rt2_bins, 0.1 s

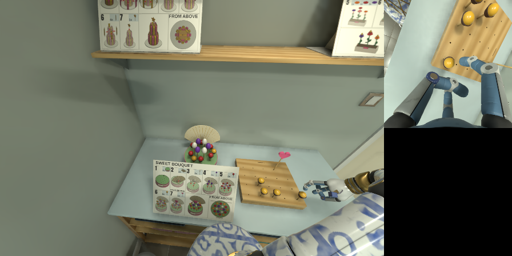R 402 -378 955, 16 41 -90, 99 -5 16, 48, tips 0 28 103, 29 17 146, -30 17 147. Base. Camera 25 161 1628, 76 10 -64, 12 -99 0

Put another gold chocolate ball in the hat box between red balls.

0 128 128 127 128 128 128 168 128 128 128 128 128 128 128 128 128 128 128 128
